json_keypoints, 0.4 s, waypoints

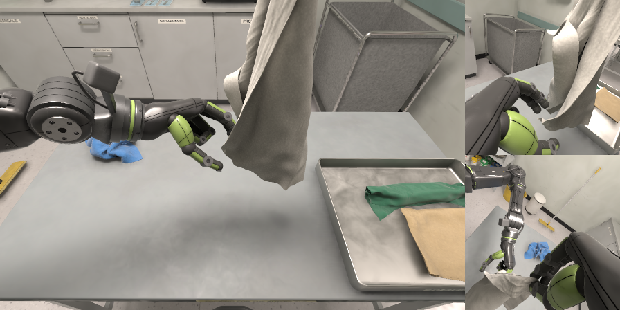R 391 -51 1382, 1 1 -100, 8 100 1, 0, tips 17 32 123, 23 46 124, 5 42 123, -10 43 56, -22 42 51. L 358 14 1063, -29 -71 -64, -88 46 -11, 45, tips 15 -17 124, 24 -77 125, 7 -77 125, -10 -40 66, -22 -40 60. Base. Head 0 48. Camera 101 1 1338, 67 0 -75, 0 -100 0
{"right": {"points": [389.6, -52.5, 1502.3, 389.7, -60.8, 1382.2, 391.4, -40.8, 1382.5], "thumb": [17.4, 32.1, 123.2], "index": [22.9, 45.5, 124.1], "middle": [5.4, 42.4, 122.6], "ring": [-10.1, 43.0, 55.8], "little": [-21.9, 41.8, 50.7]}, "left": {"points": [393.5, 98.7, 1140.1, 329.5, 28.7, 1059.7, 387.2, -1.4, 1066.5], "thumb": [15.0, -16.5, 124.4], "index": [23.9, -76.9, 125.0], "middle": [6.7, -77.0, 125.2], "ring": [-9.8, -40.0, 66.1], "little": [-21.8, -39.6, 59.6]}, "base": [0.0, 0.0, 0.000], "head": [0.000, 0.839]}

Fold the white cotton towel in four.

{"right": {"points": [389.5, -52.1, 1502.2, 389.6, -60.4, 1382.1, 391.3, -40.5, 1382.4], "thumb": [17.9, 56.7, 113.3], "index": [19.1, 33.8, 118.6], "middle": [4.4, 33.8, 117.8], "ring": [-10.1, 42.7, 55.8], "little": [-21.3, 41.1, 51.1]}, "left": {"points": [390.1, 95.2, 1136.1, 327.4, 24.0, 1055.6, 385.5, -5.0, 1062.5], "thumb": [14.9, -16.6, 124.4], "middle": [6.7, -76.9, 125.2], "ring": [-9.8, -40.1, 65.7], "little": [-21.6, -39.6, 59.7]}, "base": [-0.1, -0.1, 0.000]}
